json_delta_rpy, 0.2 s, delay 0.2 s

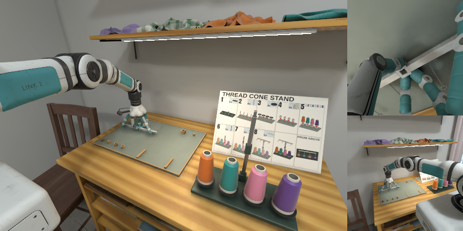R 759 236 25, 0 0 -100, 100 1 0, 16, tips 0 -16 146, 102 -33 138, 9 14 147, -9 14 145, -102 -33 139. Base. Camera 106 -348 490, 80 42 -42, 45 -89 -3

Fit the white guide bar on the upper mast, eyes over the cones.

{"arm": {"position": {"x": -6.2, "y": -15.6, "z": 21.0}, "rotation": {"roll": 0.4, "pitch": 0.2, "yaw": -4.6}, "grip": 0.01, "index": {"index_x": -4.4, "index_y": 1.1, "index_z": 2.1}, "ring": {"ring_x": -1.4, "ring_y": -0.4, "ring_z": 0.0}}}
